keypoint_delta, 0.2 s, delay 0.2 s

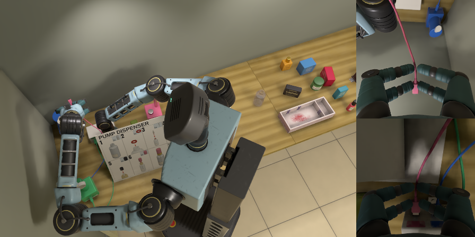R -361 1444 616, 4 100 -9, -93 1 -36, 3, tips 19 -10 109, 19 10 109, -19 13 111, -19 -13 111. L -456 1086 621, -29 66 69, -92 0 -39, 3, tips 19 10 109, 19 -10 109, -19 -11 109, -19 11 109. Base. Camera 1472, -3 89 46, 100 3 0

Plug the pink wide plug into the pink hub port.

R500501502495499498503499501t500500500i500500500m500476474r500524474 L500500500496500498504500502i500500500m500522476r500478476 B500500500
